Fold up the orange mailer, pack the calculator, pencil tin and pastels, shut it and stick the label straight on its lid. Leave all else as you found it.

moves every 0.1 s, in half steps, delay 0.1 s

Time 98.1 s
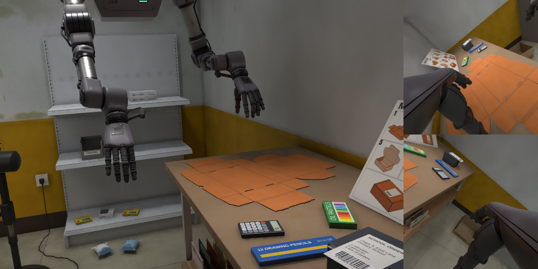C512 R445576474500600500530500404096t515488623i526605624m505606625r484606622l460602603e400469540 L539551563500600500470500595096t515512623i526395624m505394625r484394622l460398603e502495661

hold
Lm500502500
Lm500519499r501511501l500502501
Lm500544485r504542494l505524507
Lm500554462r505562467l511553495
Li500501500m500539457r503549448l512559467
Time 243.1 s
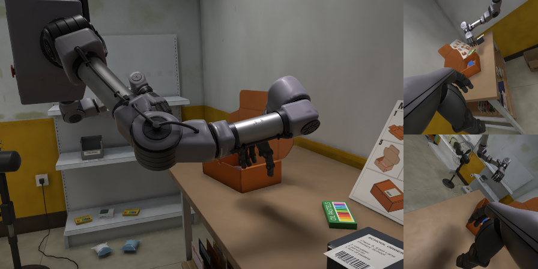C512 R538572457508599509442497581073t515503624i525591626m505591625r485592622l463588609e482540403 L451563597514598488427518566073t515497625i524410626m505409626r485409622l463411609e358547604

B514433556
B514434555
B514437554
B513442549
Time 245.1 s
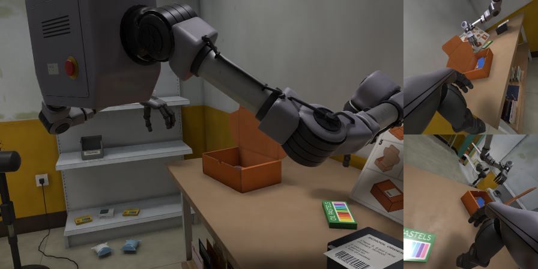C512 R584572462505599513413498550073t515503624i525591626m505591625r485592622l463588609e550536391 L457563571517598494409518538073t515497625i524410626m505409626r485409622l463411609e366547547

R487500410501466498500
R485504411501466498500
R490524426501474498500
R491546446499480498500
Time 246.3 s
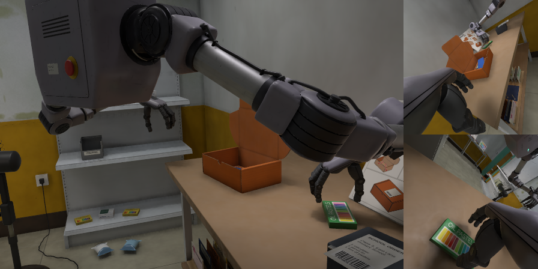C512 R580587438504599515402500521073t515503624i525591626m505591625r485592622l463588609e546531378 L457563571517598494409518538073t515497625i524410626m505409626r485409622l463411609e366547547

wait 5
R499510498
R500524494
R502536491
R502542491
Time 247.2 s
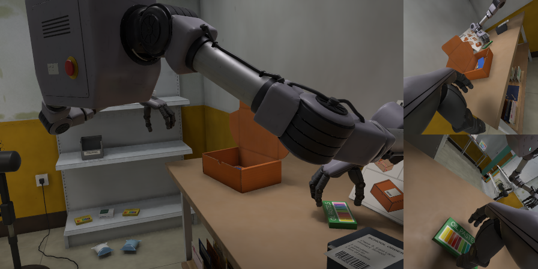C512 R580591437503599515402500521073t515503624i525591626m505591625r485592622l463588609e545533379 L457563571517598494409518538073t515497625i524410626m505409626r485409622l463411609e366547547

R504536493
R503524495500498500500
R501512498
hold
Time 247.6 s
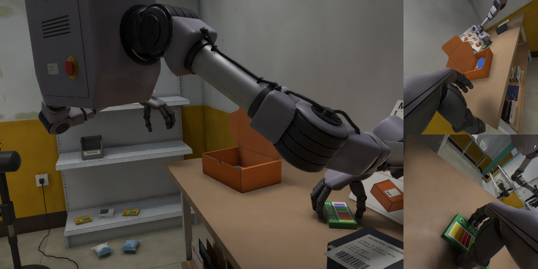C512 R581597436503599516402500520073t515503624i525591626m505591625r485592622l463588609e544536380 L456563571517598494409518538073t515497625i524410626m505409626r485409622l463411609e366547547

hold
Rt500503500i500497500m500497500r500498500l501497500
Rt500505500i500496500m500495500r500496500l501496500
Ri500496500m500495500l501497500
Rt500504500i500495500m500495500r500496500l500501499
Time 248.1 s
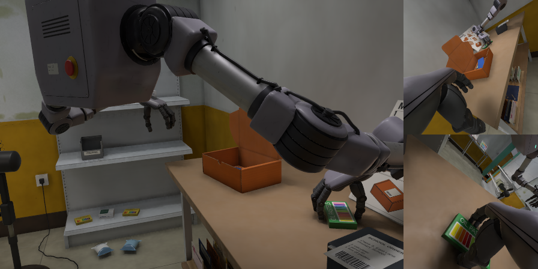C512 R581597436503599515402500520066t515507624i524589625m505587625r486588622l465581611e544536381 L456563571517598494409518538073t515497625i524410626m505409626r485409622l463411609e366547547

Rt500504500i500495500m500495500r500496500l499503498
Rt500504500i500495500m500495500r500496500l499503498
Rt500504500i500495500m500495500r500496500l499503498
Rt500499500i500495500m500501500r500495500l499503498
Ri500495500m500501500r500495500l498508498
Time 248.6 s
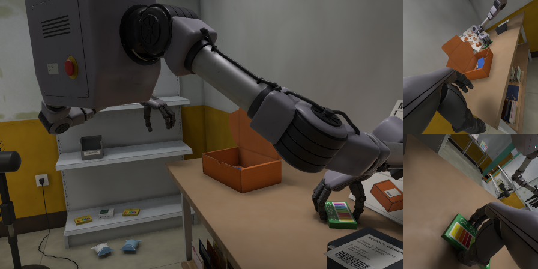C512 R581597436503599515402500520058t515510624i524584625m505582626r486583622l465580611e544536381 L456563571517598494409518538073t515497625i524410626m505409626r485409622l463411609e366547547

Ri500495500r500499500
Ri500495500
Rt500504500i500499500m500499500r500499499
Rt501513499i500495499m500496499
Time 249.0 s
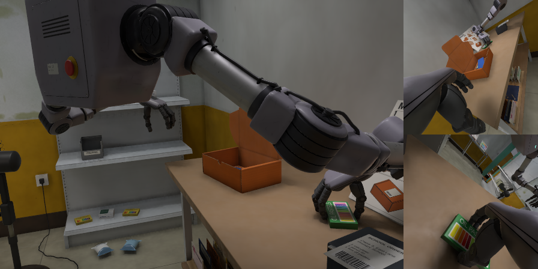C512 R581597436503599515402500520059t515508624i524581625m505583626r486581622l464587610e544536381 L456563571517598494409518538073t515497625i524410626m505409626r485409622l463411609e366547547

Rt501521498i499491499m500494499r500497500
Rt501522497i499488499r500497500
Rt501522497i499486499m500493499r500496500
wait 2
R500458500
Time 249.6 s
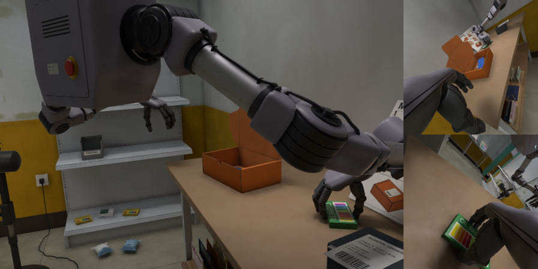C512 R581597436503599515402500520055t515511624i524581625m505581625r486581622l463587610e544536381 L457563571517598494409518538073t515497625i524410626m505409626r485409622l463411609e366547547

R500414500
R502390499
R498396509500502500500
R486428537501508502500
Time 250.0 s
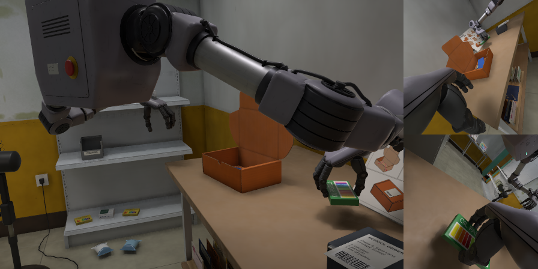C512 R581580436504599515402501521055t515511624i524581625m505581625r486581622l463587610e548526375 L457563571517598494409518538073t515497625i524410626m505409626r485409622l463411609e366547547

R471460568501512502500
R463484589501516502500
R462494594500518500500
R468498580502514499500
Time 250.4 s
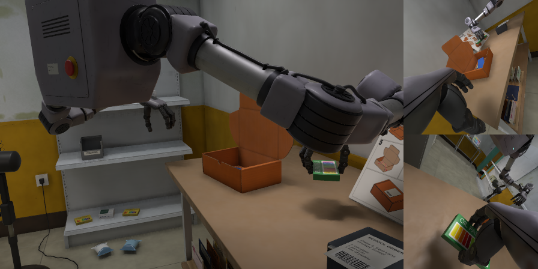C512 R574572453505599514405500532055t515511624i524581625m505581625r486581622l463587610e549531382 L456563571516598494409518538073t515497625i524410626m505409626r485409622l463411609e366547547

R476498563502510499500
R483500544500508500500
R487500529500506500500
R494500514
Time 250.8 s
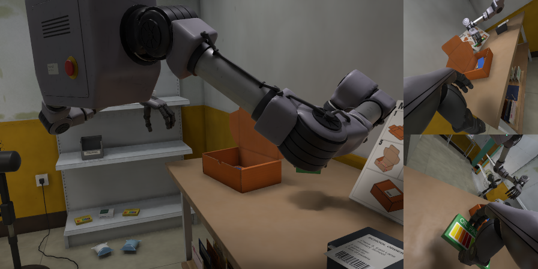C512 R570572463506599514407501537055t515511624i524581625m505581625r486581622l463587610e547539389 L456563571517598494409518538073t515497625i524410626m505409626r485409622l463411609e366547547

hold
hold
B499501499
B491503490
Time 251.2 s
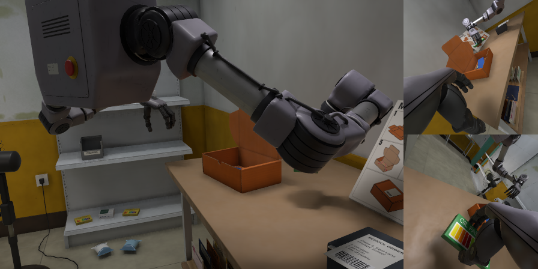C512 R570572464506599514407500538055t515511624i524581625m505581625r486581622l463587610e547539389 L457563571517598494409518538073t515497625i524410626m505409626r485409622l463411609e366547547

B476508475
B462513459
B455515452
B455515452
